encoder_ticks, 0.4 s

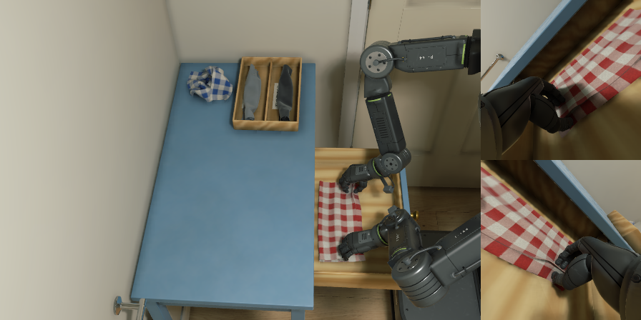R joints 81 14 -146 108 -164 72 -35, 414 -102 682, 8 -2 -100, 99 -12 8, 14, tips 13 28 103, 18 54 104, 4 55 104, -10 53 102, -23 54 92. L joints 66 32 -125 110 3 -71 119, 415 110 683, 9 0 -100, -100 0 -9, 32, tips 12 -18 104, 18 -62 105, 3 -62 105, -10 -63 102, -23 -64 92. Torso joints 694. Base. Camera 565 894 2154, 11 -60 -79, -99 -9 -8
2965,2205,382,3281,183,2871,1648,14,13,28,103,18,54,104,4,55,104,-10,53,102,-23,54,92,2796,2417,620,3297,2079,1243,3397,32,12,-18,104,18,-62,105,3,-62,105,-10,-63,102,-23,-64,92,694,0,0,2048

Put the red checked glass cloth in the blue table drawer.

2974,2212,382,3294,182,2871,1648,18,13,25,104,18,55,105,4,54,105,-10,50,102,-23,51,92,2802,2420,621,3306,2084,1240,3393,36,13,-14,104,18,-62,105,3,-63,105,-10,-63,102,-23,-65,92,694,0,0,2048
